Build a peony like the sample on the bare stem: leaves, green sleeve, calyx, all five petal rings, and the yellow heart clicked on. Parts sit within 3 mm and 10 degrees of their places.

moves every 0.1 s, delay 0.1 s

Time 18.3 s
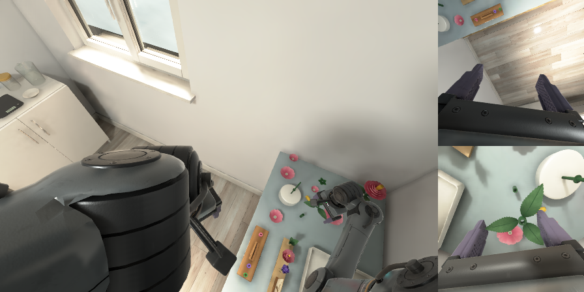C557 R609717312500600501471499596087e565656242 L484602270500600500415500447094e442498212

R479460531
R477472536
R475485539
R479497532
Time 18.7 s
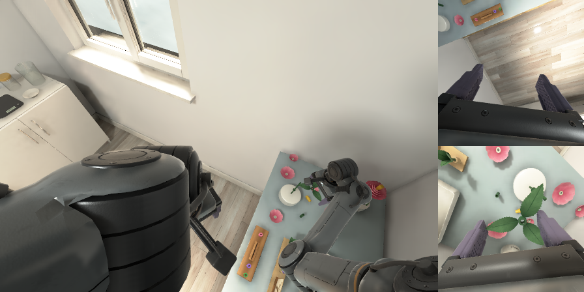C557 R599701326500600500471500596087e554654257 L484602270500600500415500447094e442498212

R485505522
R493506510
R498502503
hold
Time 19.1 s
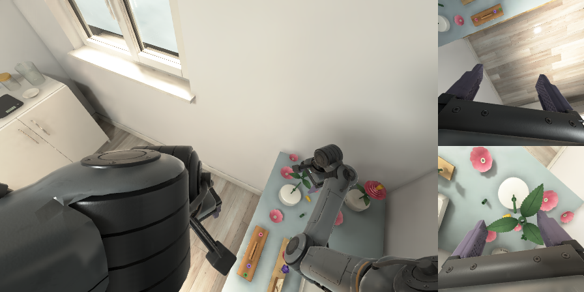C557 R592701336500600500471500596087e559653261 L484602270500600500415500447094e442498212

hold
R500502498
R499504496
R499505494
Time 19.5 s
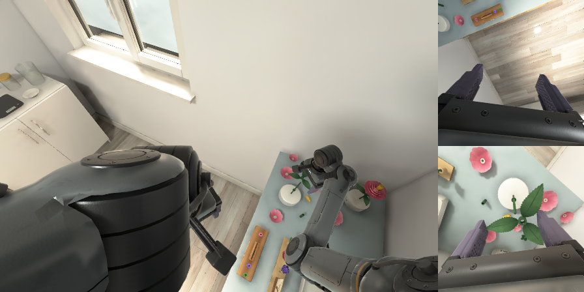C557 R592702336500600500471500596087e558653260 L484602270500600500415500447094e442498212

R499505494
R499504495
R499504496
R500505498
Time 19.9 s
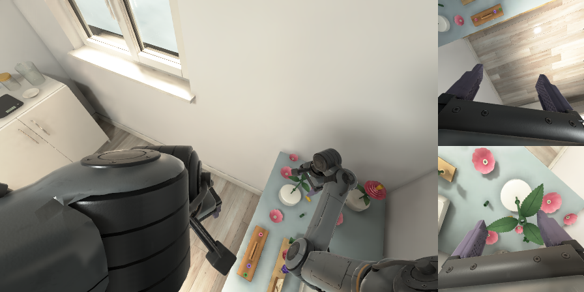C557 R592704333500600500471500596087e558654258 L484602270500600500415500447094e442498212

R500506499
R500508500
R500510500
R501517501
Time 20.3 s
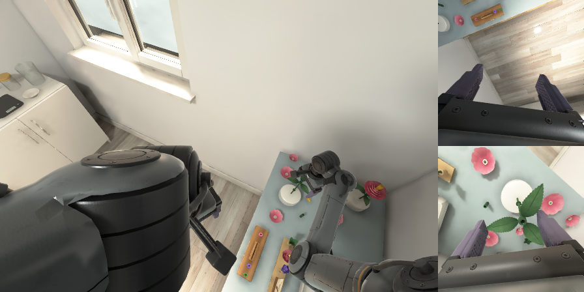C557 R592707333500600500471500596088e561655256 L484602270500600500415500447094e442498212

R500525500
R500527500e529500493
R499528500
R500527500
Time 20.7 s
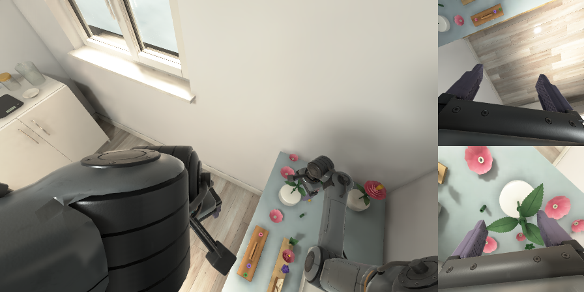C557 R594716333500600500472500596087e572654253 L486601271500600500415500447094e444497213

R500525499
R500518500
R500510500500500500507
R500504500
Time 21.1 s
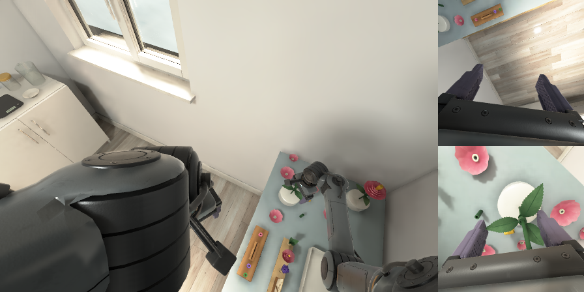C557 R594726333500600500472500596087e582653251 L486602271500600500415500447094e444497213

hold
hold
hold
hold
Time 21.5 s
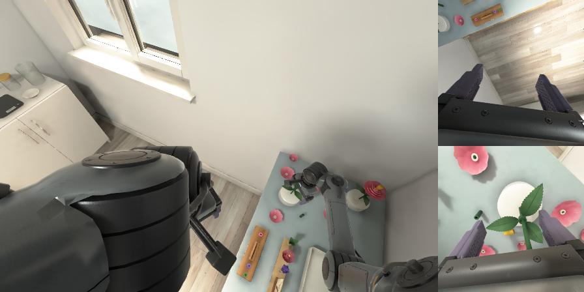C557 R594727333500600500472500596094e583653251 L486602271500600500415500447094e444497213

hold
hold
hold
hold
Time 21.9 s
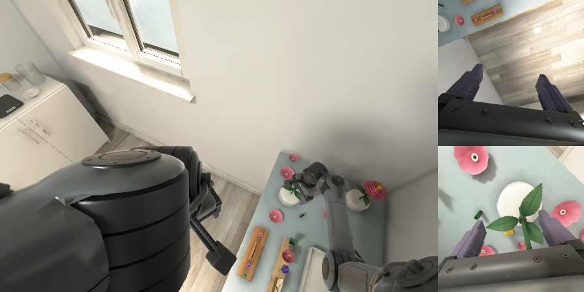C557 R594726333500600500472500596094e583653251 L486602271500600500415500447094e444497213

hold
hold
hold
hold
R500492500
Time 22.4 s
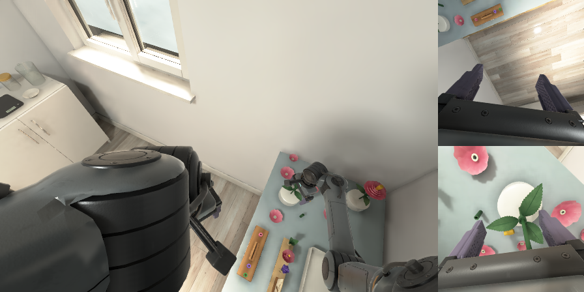C557 R594726333500600500472500596094e583653251 L486602271500600500415500447094e444497213

R501483501
R508481503
R517485504500501500500
R524491506500503500500
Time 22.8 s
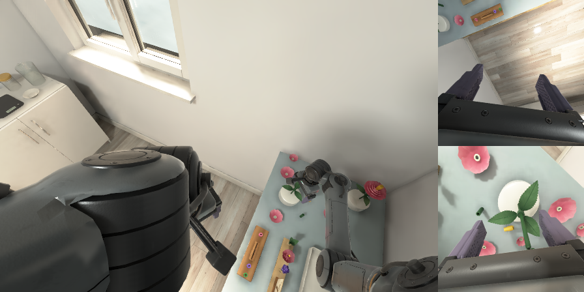C557 R595721334500600500472500596094e579654252 L486602271500600500415500447094e444497213

R525496505500507500500
R517501495500511500500
R507505483500514500500
R500509475500516500500
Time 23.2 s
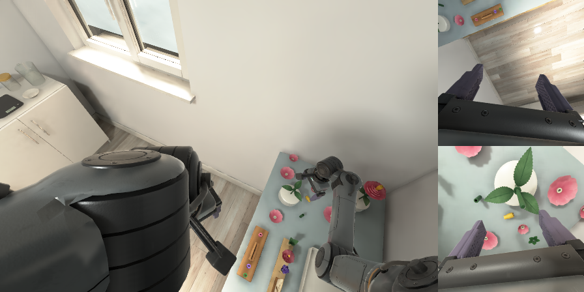C557 R605718334500600500482500598094e579653255 L486602271500600500415500447094e444497213

R498509473500516500497
R497510473500515500500
R497511473500515500500e497502474
R497514475500516500497
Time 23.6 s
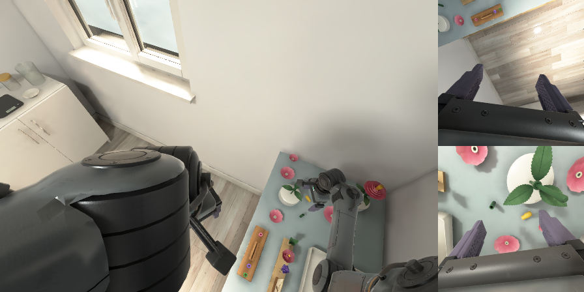C557 R604722323500600500506500600091e575655244 L486602271500600500415500447094e444497213

R498517479500516500500
R497522484500515500497
R498525488500515500500
R500524493500516500497
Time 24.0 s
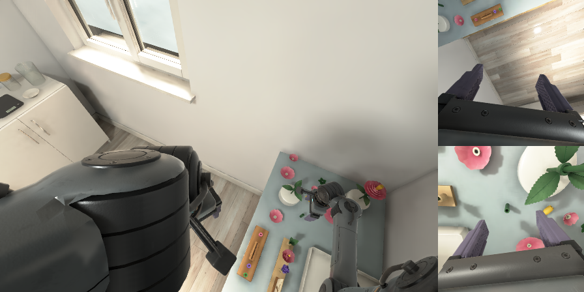C557 R603730314500600500530500596085e577655234 L486601271500600500415500447094e444497213

R500520498500515500500
R500511500500508500497
hold
R500500500500500500497
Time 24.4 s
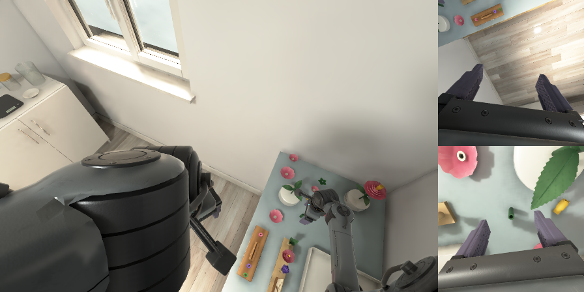C557 R603738312500600500548500588079e578654232 L486601271500600500415500447094e444497213

hold
R500500500500500500497
hold
R500500501500500500497
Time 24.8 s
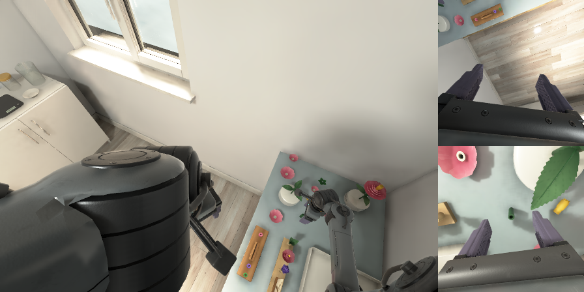C557 R603739312500600500548500588073e578654232 L486601271500600500415500447094e444497213

hold
R500499500500500500497
hold
R500500500500500500497
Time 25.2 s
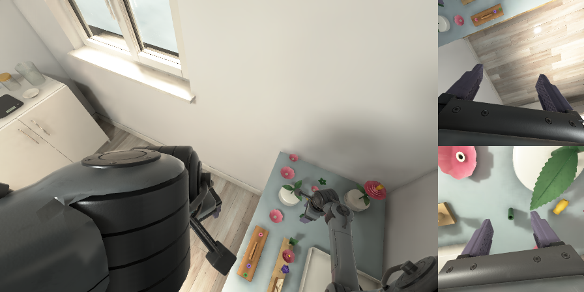C557 R603738312500600500548500588067e578654232 L486601271500600500415500447094e444497213

hold
R500500500500500500497
hold
R500504500500500500497
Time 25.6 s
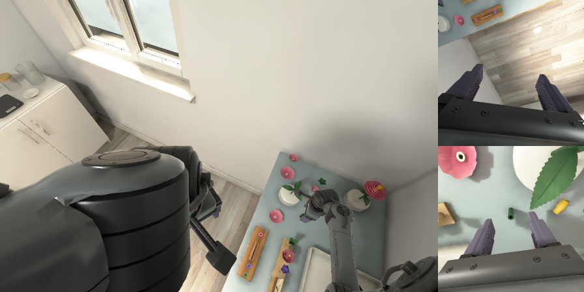C557 R603738312500600500548500588061e578654232 L486601271500600500415500447094e444497213

R499510500
R499514500500500499497
R499515500
R500513500500500500497
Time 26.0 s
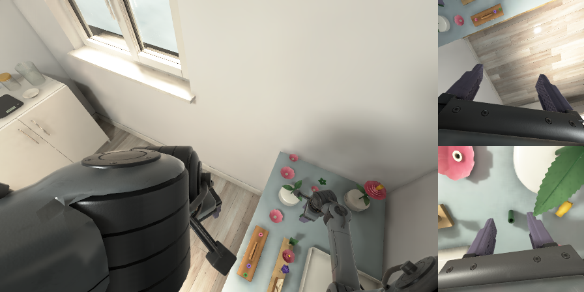C557 R603742312500600500548500588055e580654233 L486601271500600500415500447094e444497213

R500510501
R500506501500500500497
hold
R500500499501500500497
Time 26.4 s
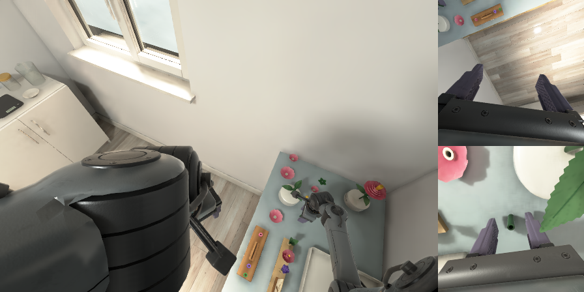C557 R603747312500600500548500588049e582654234 L486601271500600500415500447094e444497213

hold
R500500499500500500497
hold
R500500500500500500497
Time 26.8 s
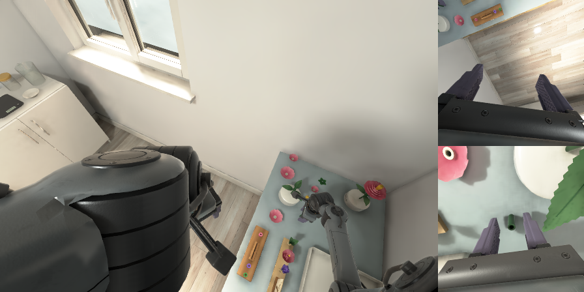C557 R603747312500600500548500588043e582654234 L486601271500600500415500447094e444497213

hold
R500500500500500500497
hold
R500500500500500500497
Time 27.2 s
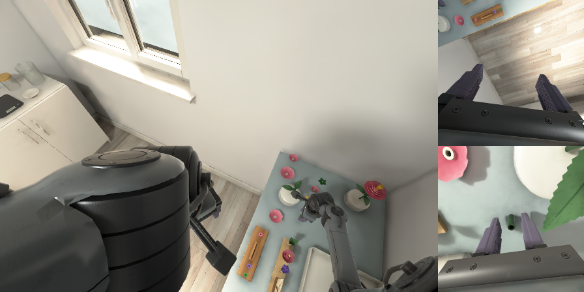C557 R603747312500600500548499588037e582654234 L486601271500600500415500447094e444497213

hold
R500500500500500500497
hold
R500500500500500500497
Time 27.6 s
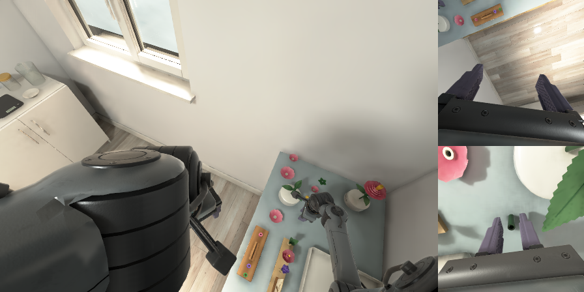C557 R603747312500600500548499588031e582654234 L486601271500600500415500447094e444497213

hold
hold
R500497500
R500490500
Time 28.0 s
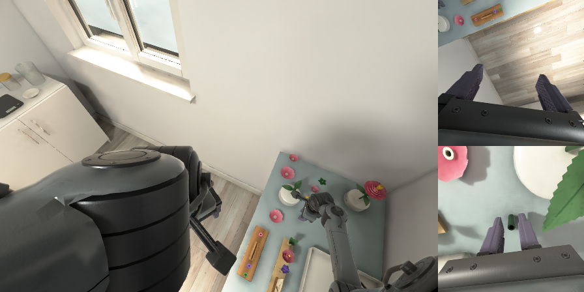C557 R603747312500600500548499588028e582654234 L486601271500600500415500447094e444497213

R500485500e497500497
R500482500500500500497e496500497
R500482500500500500496
R499484500
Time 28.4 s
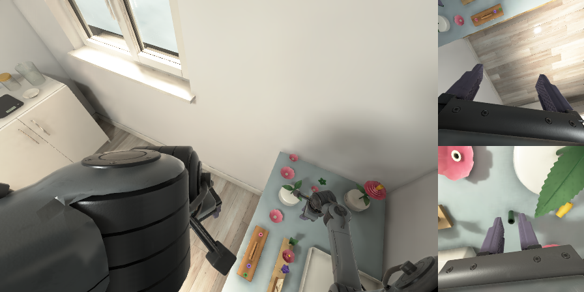C557 R603741312500600501548499588028e580654232 L486601271500600500415500447094e444497213

R500489501
R501495501
R500499500
hold
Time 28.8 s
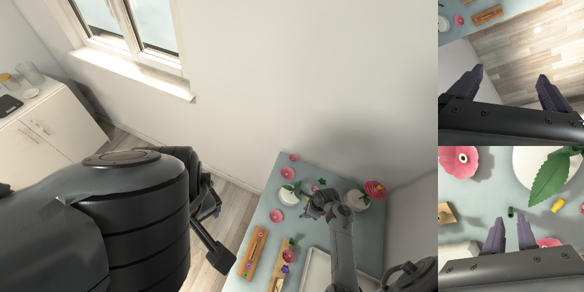C557 R603736312500600501548499588024e578654232 L486602271500600500415500447094e444497213

hold
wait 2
R500506500499500500497
R500513500
R500516500
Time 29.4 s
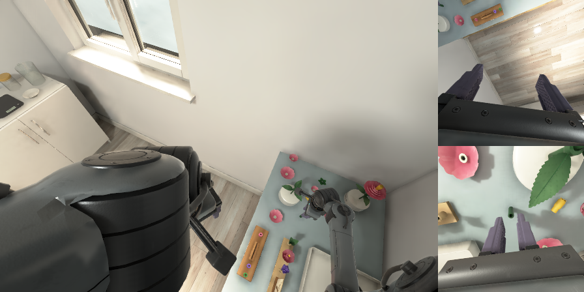C557 R603737312500600500548500588024e578654232 L486602271500600500415500447094e444497213

R500517499
R500515499
R500511500500500500497
R500508501
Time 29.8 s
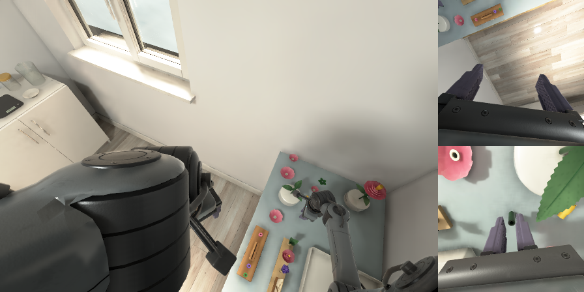C557 R602744312500600499548501588021e581654234 L486602271500600500415500447094e444497213

R500506501500500500497
R499503500
R500501500501500500497
hold
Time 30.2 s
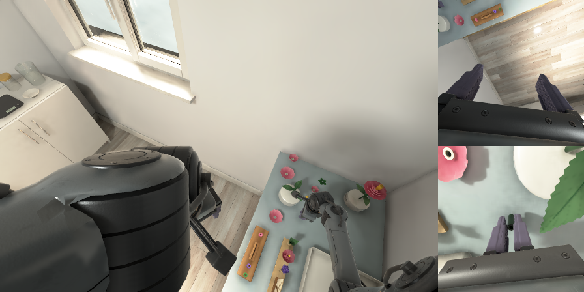C557 R603747312500600499548501588015e582654235 L486602271500600500415500447094e444497213

R500500499500500500497
hold
R500495500
R500485500500499500500
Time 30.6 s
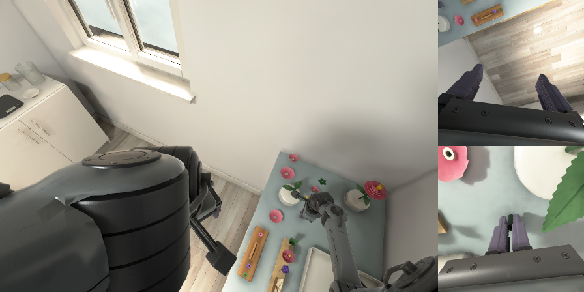C557 R602747312500600500548500588011e582654234 L486602271500600500415500447094e444497213

R499471501500498500496
R499458501500496500508
R499451503500495500500
R498449506499494500500
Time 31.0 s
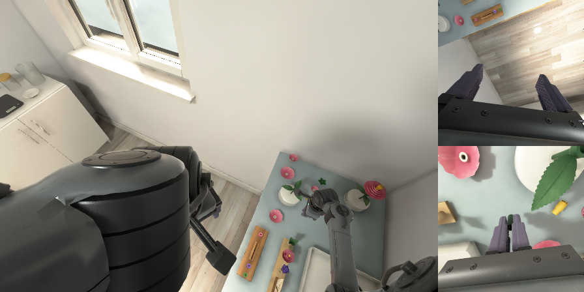C557 R602735312500600500545500589011e576654232 L486602271500600500415500447094e444497213

R495451513499494500500
R492454522499495500500e474501532
R490458528499495500500e479499537
R489459531499494500500e484497537
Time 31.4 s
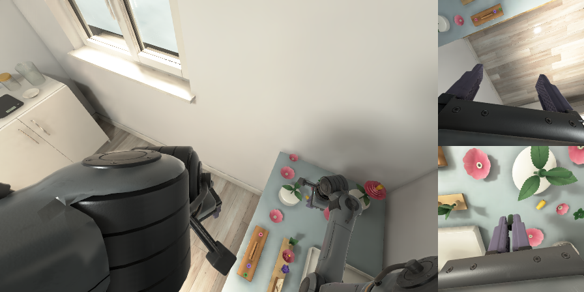C557 R600713318500600500537500593011e563655240 L486602270500600500415500447094e444497213

R488465531500494500500e490495534
R488474531500495500500
R490486527500495500500
R491499522500494500500
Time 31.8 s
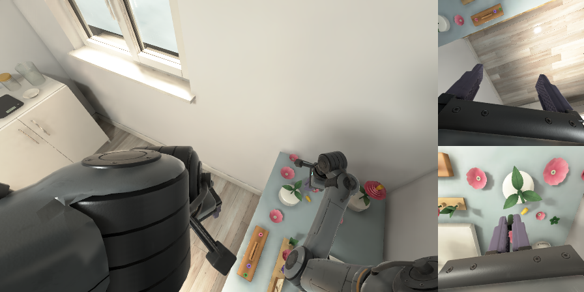C557 R595698331500600500529500596011e559653254 L486601271500600500415500447094e444497213

R494505514500496500500
R498504506
hold
hold
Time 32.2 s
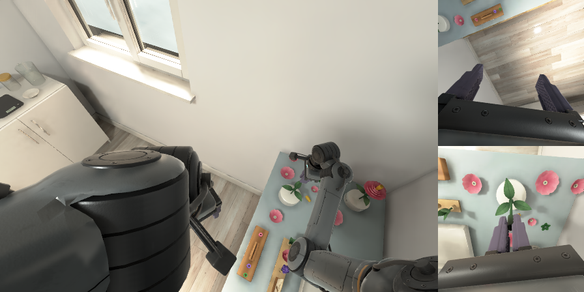C557 R593698338500600499524501597011e562653259 L486602271500600500415500447094e444497213

hold
R500502501
R500504501
R500505500
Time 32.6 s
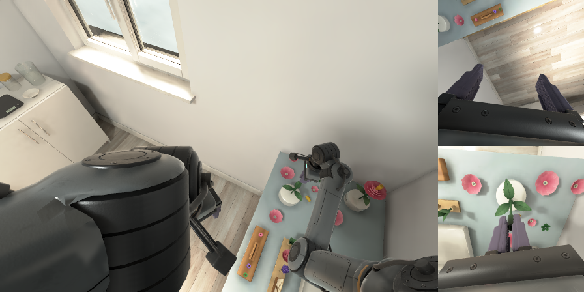C557 R593699338500600499524500597011e562653258 L486602271500600500415500447094e444497213

R500506500
R500507500
R500510500
R500517500
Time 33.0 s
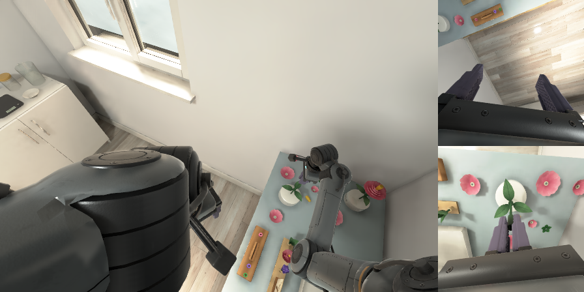C557 R593702338500600500524500597011e564653258 L486602271500600500415500447094e444497213

R500523500
R500526500
R500526500
R500524500
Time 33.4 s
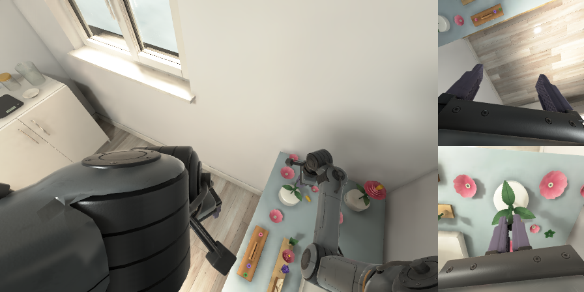C557 R593712338500600499524501597011e570654255 L486602271500600500415500447094e444497213

R500521500
R500515500
R500508500500499500521
R500504500
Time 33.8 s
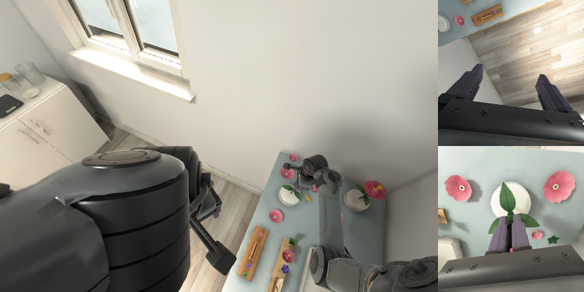C557 R593720338500600499524500597011e576654254 L486602271500600500415500447094e444497213

hold
hold
hold
hold
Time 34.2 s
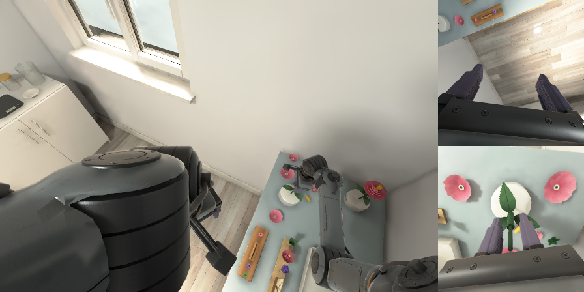C557 R593721338500600499523501597032e577654254 L486602271500600500415500447094e444497213

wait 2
R500490500
R502481499
R510481498
R521486496500501500500
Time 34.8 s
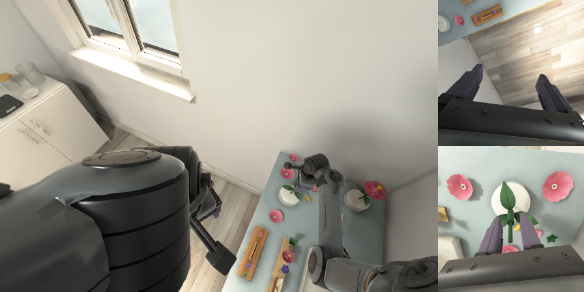C557 R593717338500600500523500597032e574654254 L486602271500600500415500447094e444497213

R533491497500504500500
R541495501500507500500
R545497513500510500500
R545499524500512500523e532489530
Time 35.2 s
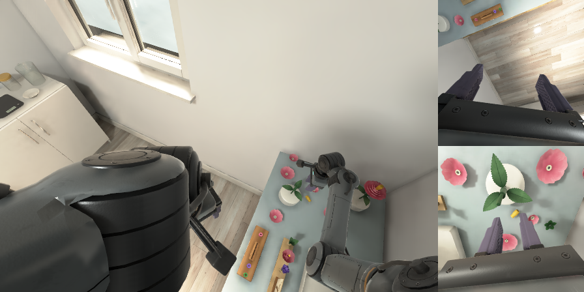C557 R606712337500600500529500596032e575653257 L486602271500600500415500447094e444497213

R545499528500512500500e538484532
R546499528500512500500
R545500528500512500500
R543499527501511499500
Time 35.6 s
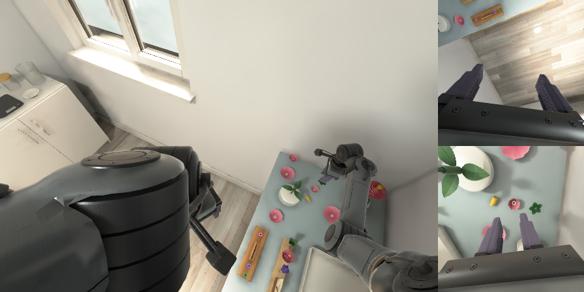C557 R626712348499600499546501589032e590646271 L486601271500600500415500447094e444497213

R536498522501511499500
R525499515500512500500
R513506508500512500500
R504512503501511499500
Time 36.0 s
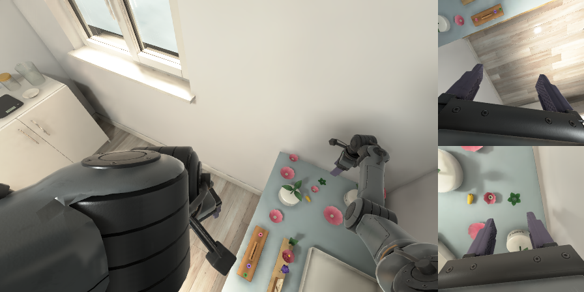C557 R642712358499600499561501579055e602636282 L486602271500600500415500447094e444497213

R500510500501507499500
hold
hold
hold
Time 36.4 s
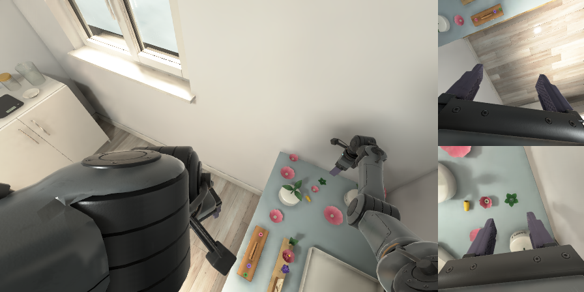C557 R643715359500600500569500572055e602635283 L486602271500600500415500447094e444497213

hold
hold
R500502500 L500502500
R500507500e502506500 L500507500e500507500
R500513500e502514500 L500514500e500515499
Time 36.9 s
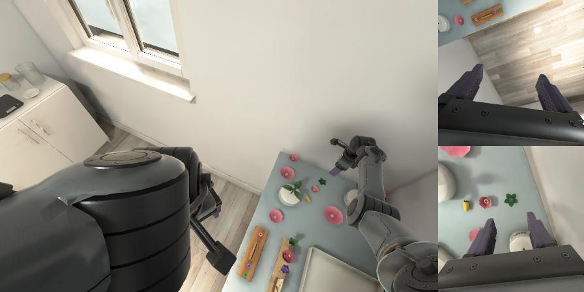C557 R643716359500600500569500572055e602635283 L486602271500600500415500447094e444497213

R500520499e501519500 L500520499e500520500
R500525500e501518502 L500524500e500521502
R500525500e500518502 L500525500e500522503
R500521500e500519501 L500521500e500520501
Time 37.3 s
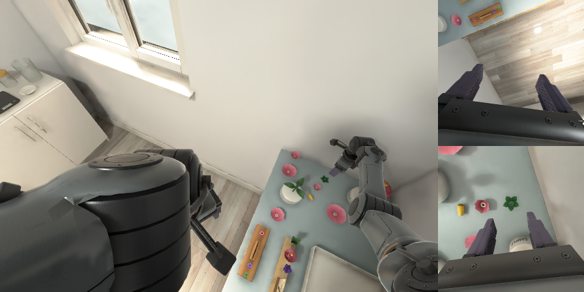C556 R641717360500600500569500572055e601633285 L484604272500600500415500447094e442497215

R500518500e500520500 L500517500e500519499
R500519500e500520500 L500519500e500520499
R500520500e499520500 L500520500e500520500
R500519500e499520500 L500519500e500519499
